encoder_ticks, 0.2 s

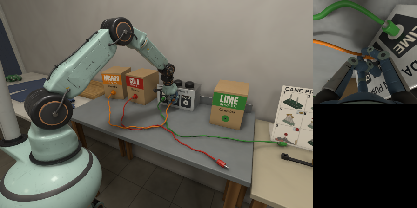R joints 16 42 83 13 30 -25, 627 -159 63, 34 -1 -94, 94 -1 34, 19, tips 0 28 103, 8 -6 143, -14 -6 145. Torso joints 286. Base. Camera -274 -561 532, 78 45 -44, 49 -87 -2
2226,2521,2996,2199,2385,1761,19,0,28,103,8,-6,143,-14,-6,145,286,0,0,2048

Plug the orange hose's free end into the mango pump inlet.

2223,2531,2978,2198,2385,1763,26,0,28,102,19,22,151,-2,6,145,286,0,0,2048
